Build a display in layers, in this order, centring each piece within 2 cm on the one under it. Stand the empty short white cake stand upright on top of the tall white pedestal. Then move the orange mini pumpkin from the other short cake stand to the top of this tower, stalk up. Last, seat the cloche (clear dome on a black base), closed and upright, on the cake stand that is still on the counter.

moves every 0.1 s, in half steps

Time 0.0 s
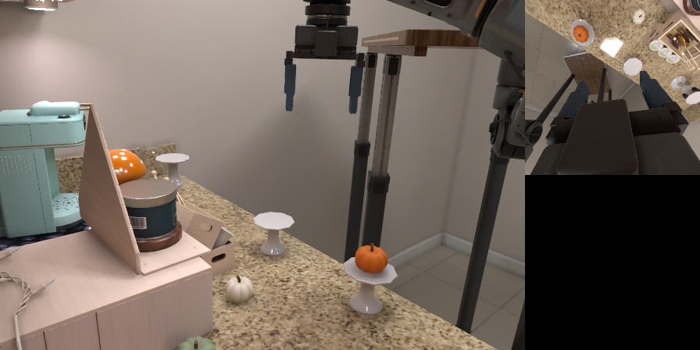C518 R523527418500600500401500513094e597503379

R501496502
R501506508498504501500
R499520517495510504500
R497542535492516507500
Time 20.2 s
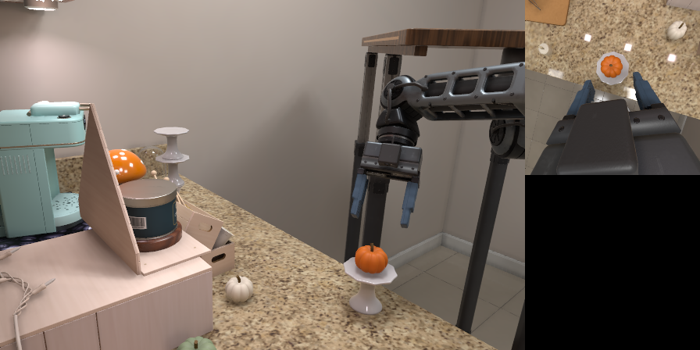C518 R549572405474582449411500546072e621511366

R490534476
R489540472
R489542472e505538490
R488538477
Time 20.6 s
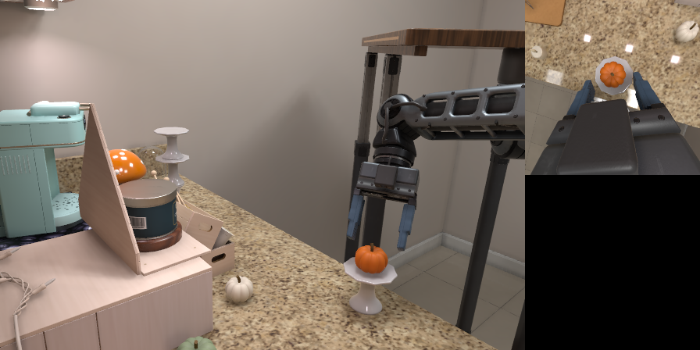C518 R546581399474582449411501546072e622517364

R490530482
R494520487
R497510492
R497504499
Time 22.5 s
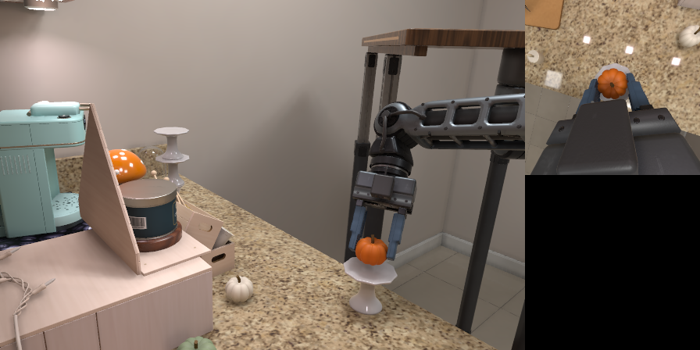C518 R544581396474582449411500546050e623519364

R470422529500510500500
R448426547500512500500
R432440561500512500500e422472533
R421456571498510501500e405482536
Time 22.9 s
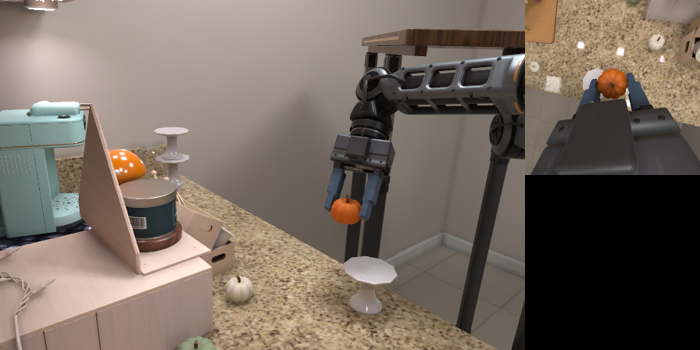C518 R532568406470582451415500553050e613511368

R417466574498510501500e402488541
R416474577500510500500
R416478577500508500500
R415482575501508502500
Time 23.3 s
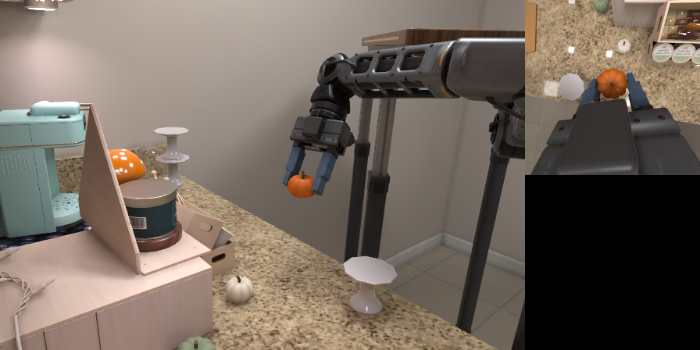C518 R515563422467582453419501558050e593508378

R415486575501508502500
R414488576501510502500
R414488576498510501500
R413488574498510501500e426510567
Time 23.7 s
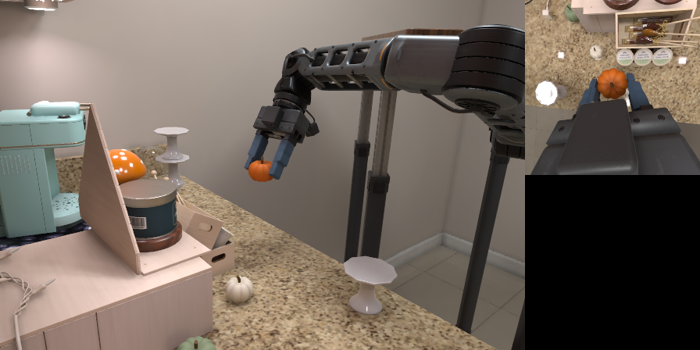C518 R496561437464582455423501563050e576508391

R413488574501510502500e432514567
R412488572501510502500e437514570
R412486572499512503500
R410484572499514503500
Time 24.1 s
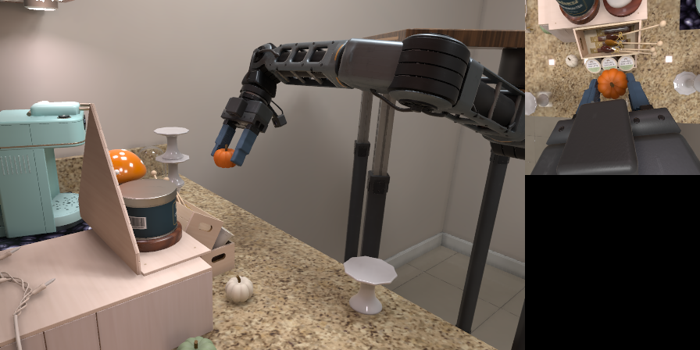C518 R478559452461582458428501569050e562510407

R412482572501514502500
R412476572501516502500
R414470571499518503500
R418458570499520503500
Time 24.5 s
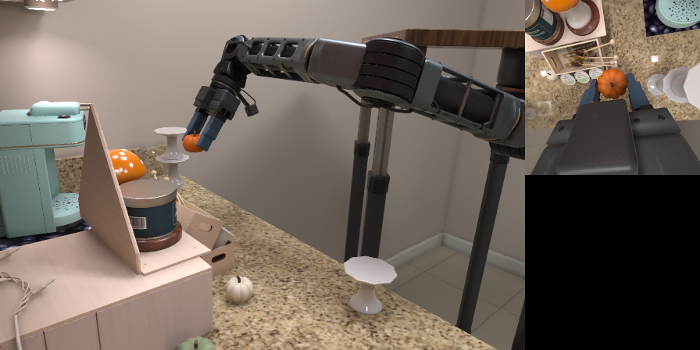C518 R459554467456582463436501577050e552512425

R428446573501522502500
R440436577501526502500
R450434584499528503500
R457446592499528503500
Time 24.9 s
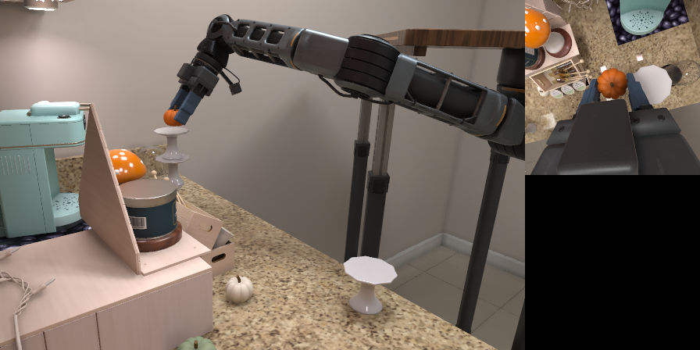C518 R447543483451582472451500587050e547510443

R464464599499528503500
R469496584499526503500
R479524562499524503500
R487530532500516500500
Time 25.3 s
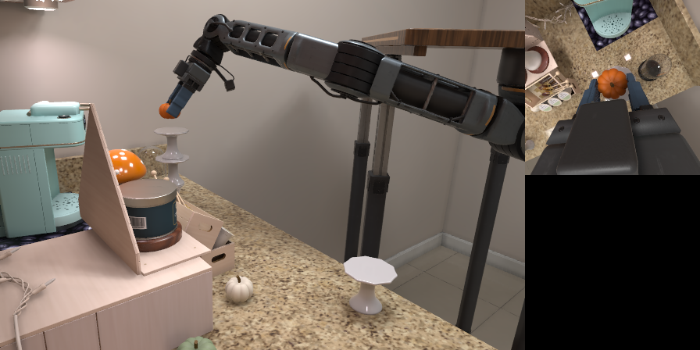C518 R441544499446582480467501594050e545512458

R498522513
R503510503
R503506501
hold
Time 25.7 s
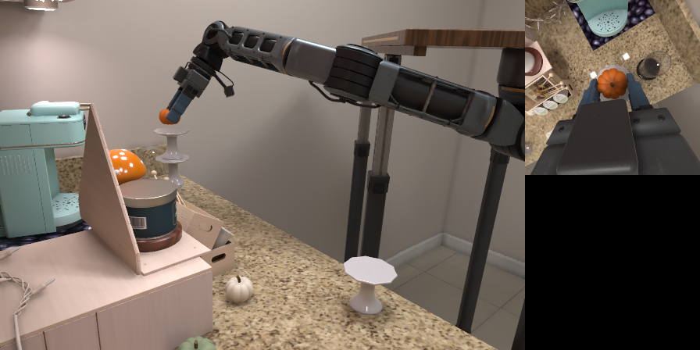C518 R441547500446582481468500595050e544514458

hold
hold
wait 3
R504496501
hold
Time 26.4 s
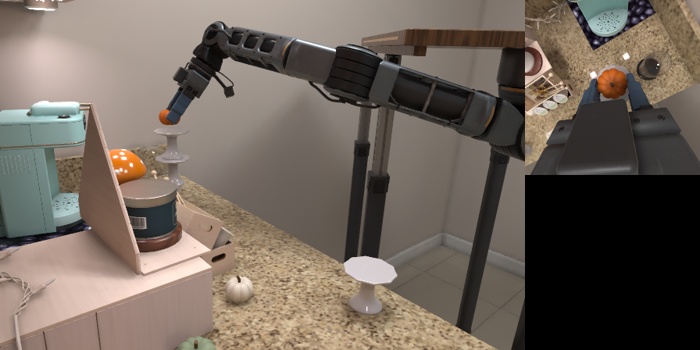C518 R441547499446582481468500595050e544514458

hold
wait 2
R503500503
R503504501
R503506501
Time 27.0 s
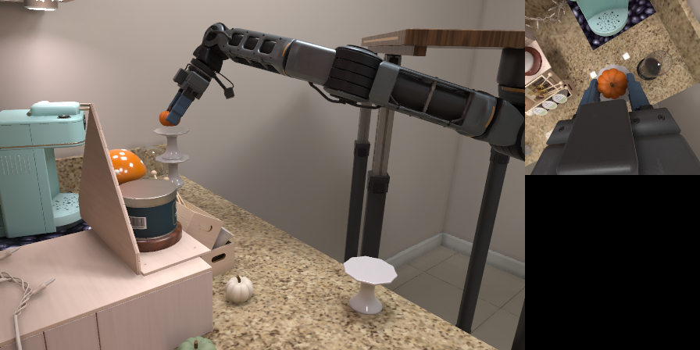C518 R441548499446582481468500595050e544515457

R503506501
R503506503
R503506501
R505506503
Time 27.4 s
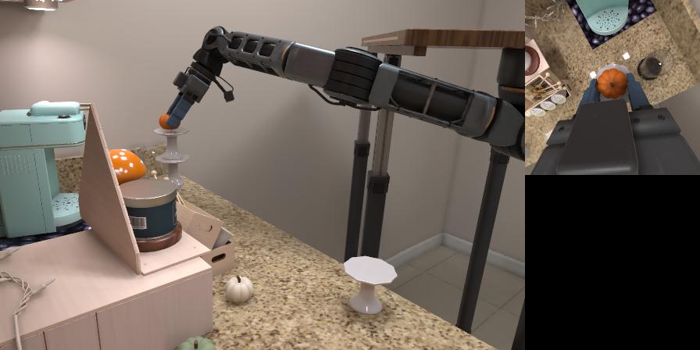C518 R441550499446582481468500595050e544516457

R505506503
R503506503
R503496501
hold
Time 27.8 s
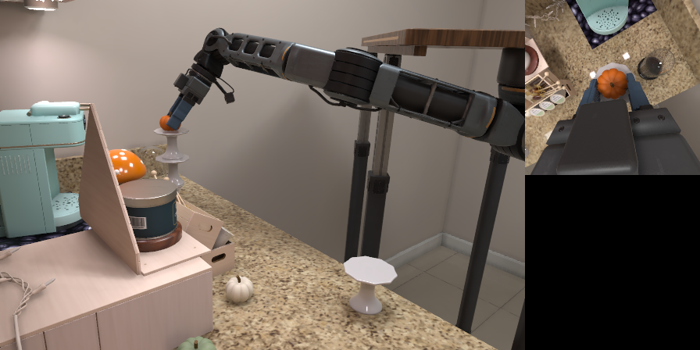C518 R441551499446582481468500595050e544516456

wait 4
R503496503500500500522
hold
hold
R503496501
hold
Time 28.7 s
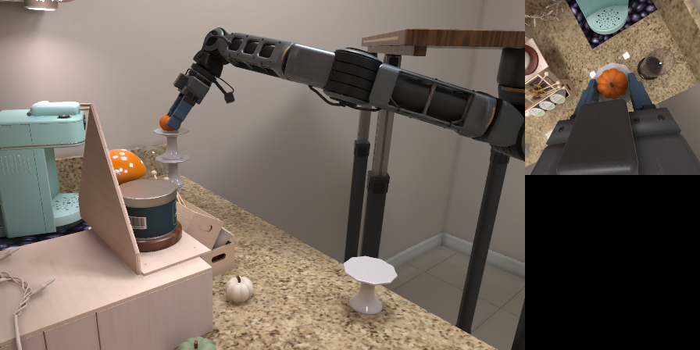C518 R441551499446582481468500595060e544516456

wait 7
R503496503
hold
hold
hold
R510480505
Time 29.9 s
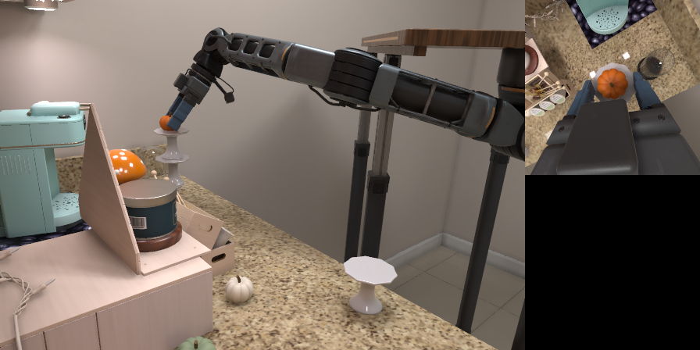C518 R441551499446582481468500595072e544516456

R520462508
R532438514499500503500
R542428524499502504500e511470488
R544446555499504509500e504486501
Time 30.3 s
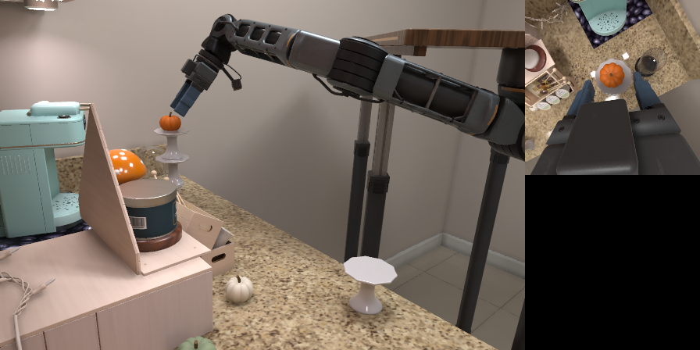C518 R447540502444581481469500595072e545510455

R538482582498506513500e499502515
R529518598496508514500
R519542593496506512500
R507560589498506511500
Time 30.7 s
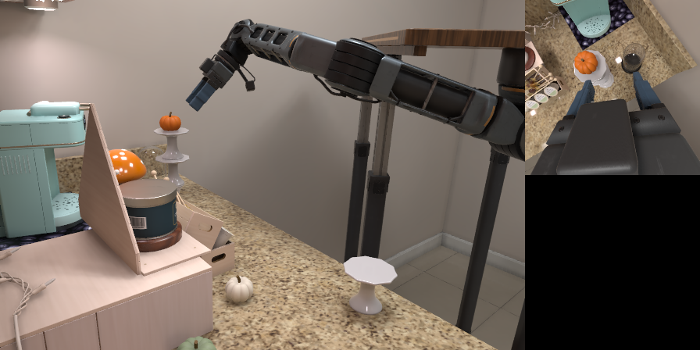C518 R452542520437575482473499596072e545512460

R500572580498506513500
R493582566496506514500
R485588556496508514522
R478586541497508516500
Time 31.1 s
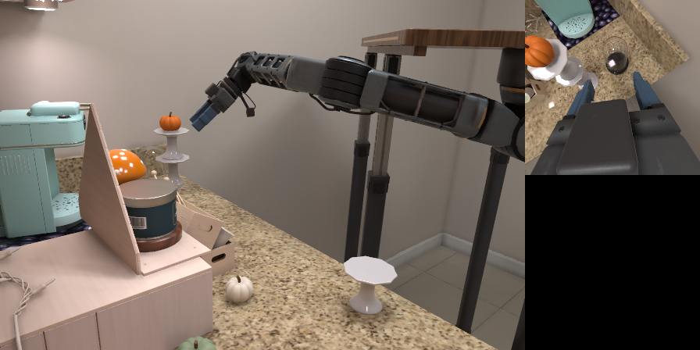C518 R450559534429569484477499597072e543521469

R475580525498508518500
R476564510496510518500
R479546501496512520500
R484530495497512522500
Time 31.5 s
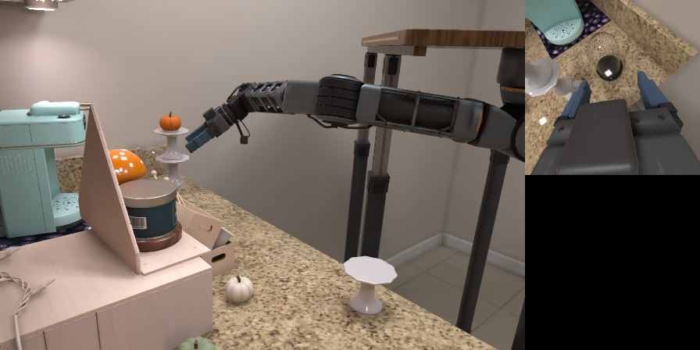C518 R445574537420558487483499599091e541530470

R485524492497510522500
R489518493496506514500
R492514494
R497506497
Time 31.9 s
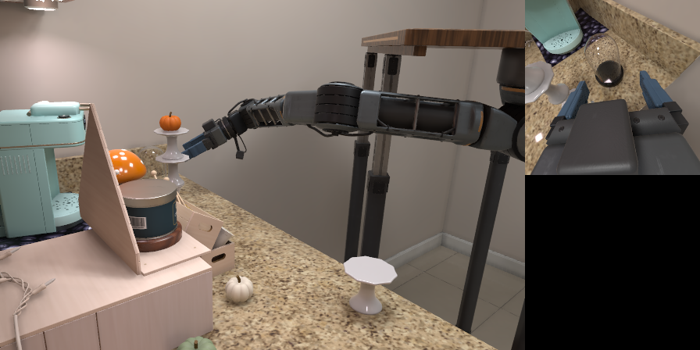C518 R442579535414550490488500599094e541533467

R499502498
R500498500
R500498500
hold
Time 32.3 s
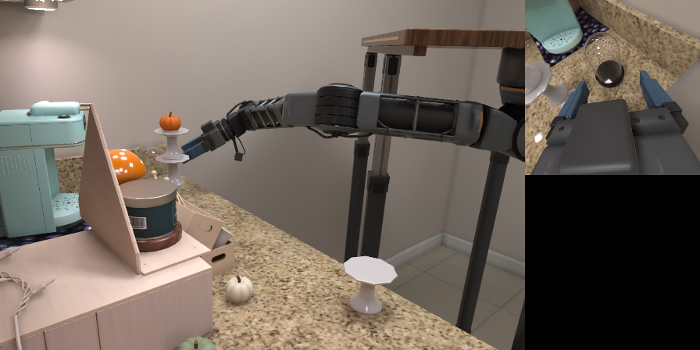C518 R441580535414550490488500599094e541534467

hold
hold
R488502496
R474508492501498502500
R459512486
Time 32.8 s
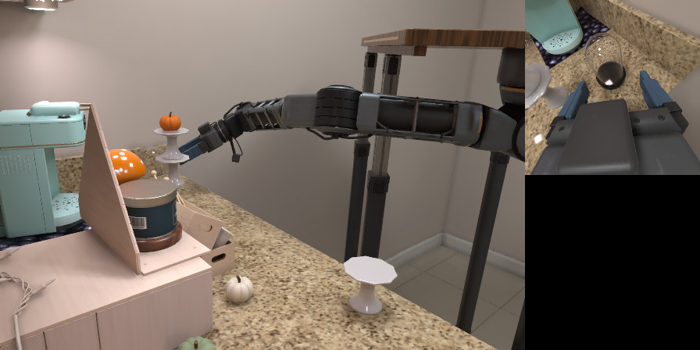C518 R438581534414550489487500599094e541535468

R453514486499498503500
R447514486499498503500
R447512488
R448508490
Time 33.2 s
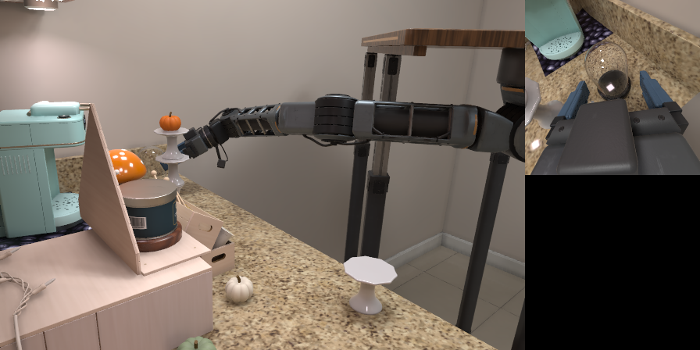C518 R427584530413549488486500599094e541541475

R453504493
R463502496
R473500496
R485500499499500503500
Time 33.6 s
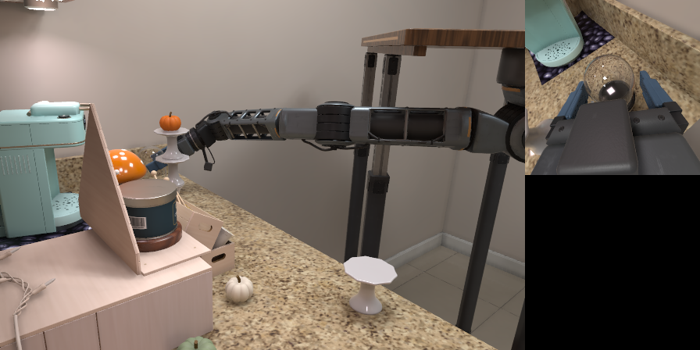C518 R419586529413549488486500599094e543546485

R494498500
hold
hold
R503496503500500500478
hold
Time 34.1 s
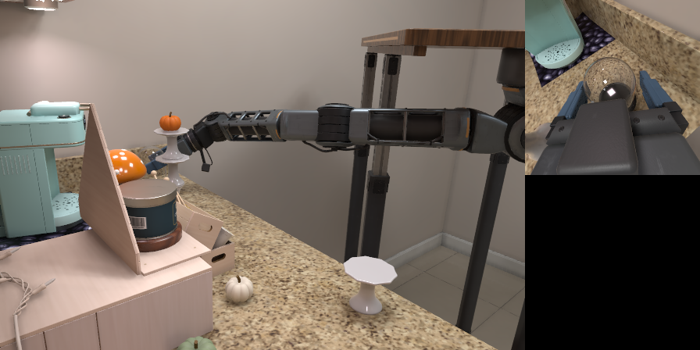C518 R417586528413548488486500599094e544547488

hold
hold
hold
hold
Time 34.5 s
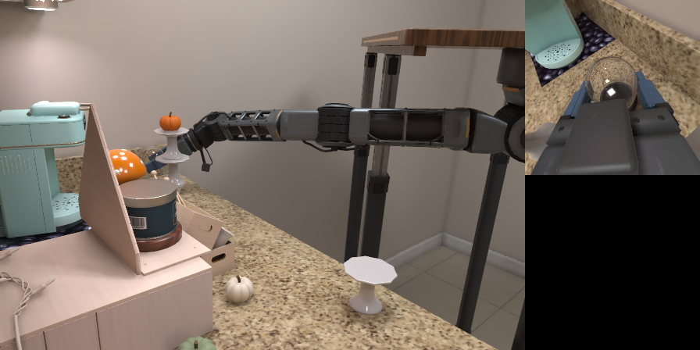C518 R417586529413548488486500599080e544547488

hold
hold
R510484505500500500490
R522470508
R544462504
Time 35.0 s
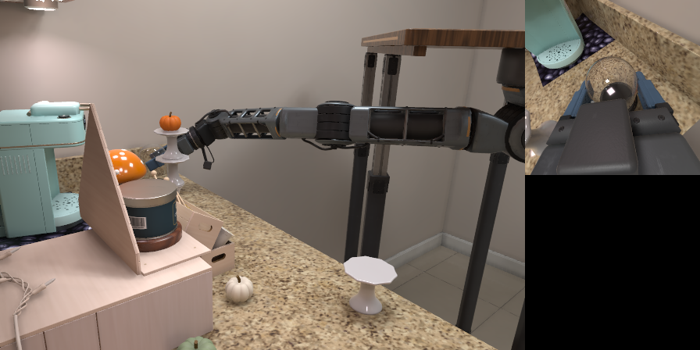C518 R419583529413548488486500599080e543544484

R563468500
R579468497e488456409
R594466498e494458413
R606464494
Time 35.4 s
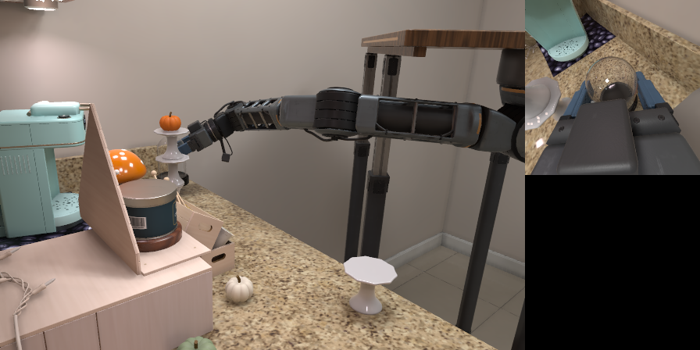C518 R434577529413548488486500599080e540535466

R608464489
R604468478
R599466462
R593466445
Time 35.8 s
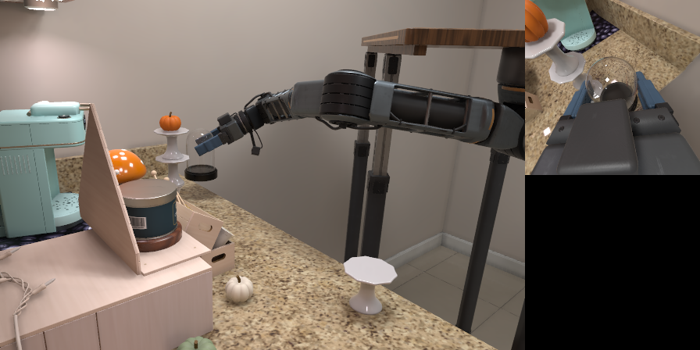C518 R456571524413548488486500599080e542525450

R585468431
R574472420
R565474413
R562476407
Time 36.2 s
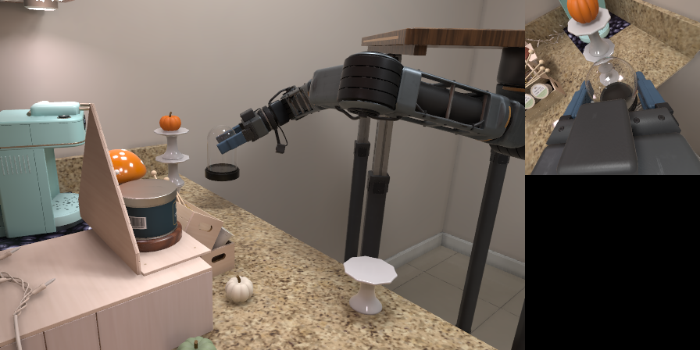C518 R472565508413548488486500599080e548517431

R559480404
R554482404502500499500
R550482403502502499500
R548486399500502500500e567486399
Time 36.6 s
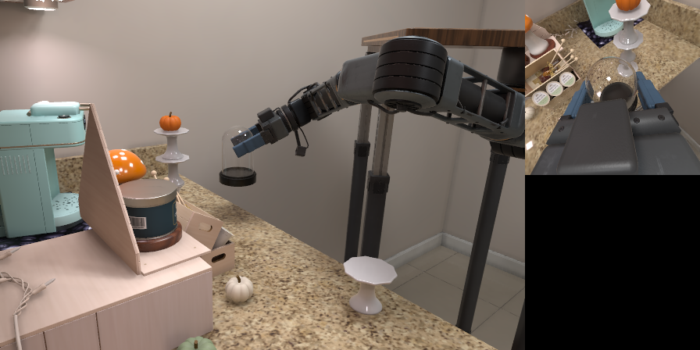C518 R483562488413548489487500599080e559511411

R546486400500504500500e574494401
R544488399e578522393
R544488399500504500500e586528397
R544490399e595518405
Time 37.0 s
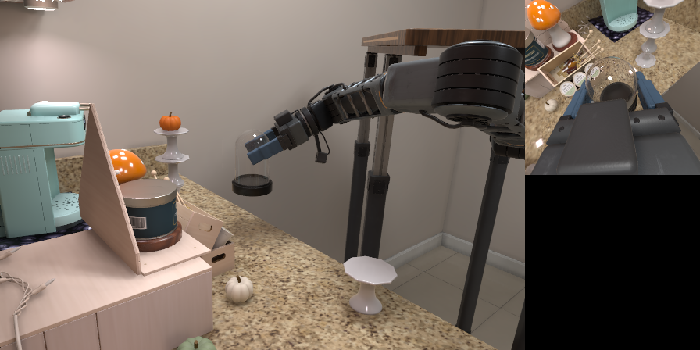C518 R492561466413548491490500599080e575513390

R545488401498504501500e605498418
R546490400
R549490401500504500500
R552492402
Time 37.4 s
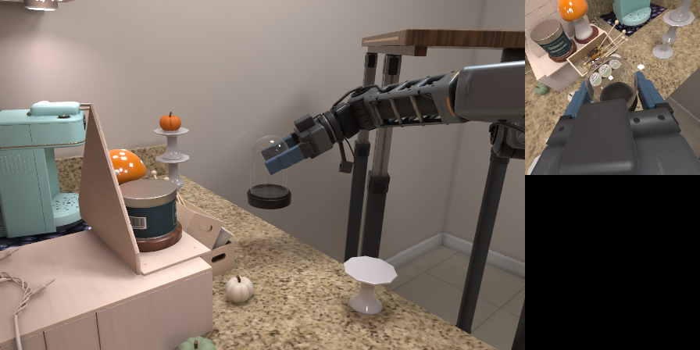C518 R502559445413548493492500600080e598513374

R555494406497504497500e626526443
R560498408494504494500e631526450
R565500411493504492500e633498470
R571502415492504490500e635476486
